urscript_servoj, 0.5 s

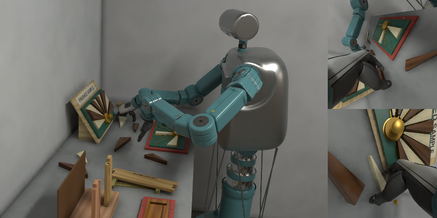R joints 46 7 -35 70 -16 -73 16, 637 -214 779, 6 -53 -85, 99 10 0, 52, tips 15 1 124, 15 92 125, 6 43 74. L joints 55 52 -56 109 77 -60 -57, 491 179 860, 37 5 -93, 7 99 8, 24, tips 15 -20 124, 15 -73 125, 7 -44 74. Torso joints 271. Base. Camera 292 1653 1529, 7 -94 -34, -99 -10 7
servoj([0.7973, 0.1283, -0.6157, 1.2180, -0.2734, -1.2778, 0.2877]) # right
rq_move(117) # right
set_thumb([0.015, 0.001, 0.124]) # right
set_index([0.015, 0.092, 0.125]) # right
set_middle([0.006, 0.043, 0.074]) # right
servoj([0.9649, 0.9030, -0.9777, 1.9088, 1.3476, -1.0410, -0.9887]) # left
rq_move(192) # left
set_thumb([0.015, -0.020, 0.124]) # left
set_index([0.015, -0.073, 0.125]) # left
set_middle([0.007, -0.044, 0.074]) # left
set_torso([0.271])
set_base([0.000, 0.000, 0.0000])

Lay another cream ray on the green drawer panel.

servoj([0.7968, 0.1248, -0.6169, 1.2050, -0.2770, -1.2667, 0.2928]) # right
rq_move(149) # right
set_thumb([0.015, 0.009, 0.124]) # right
set_index([0.015, 0.082, 0.125]) # right
set_middle([0.007, 0.044, 0.075]) # right
servoj([1.0145, 0.8121, -0.9647, 1.7567, 1.2478, -1.0957, -0.6505]) # left
rq_move(194) # left
set_index([0.015, -0.072, 0.125]) # left
set_base([0.000, 0.000, 0.0004])
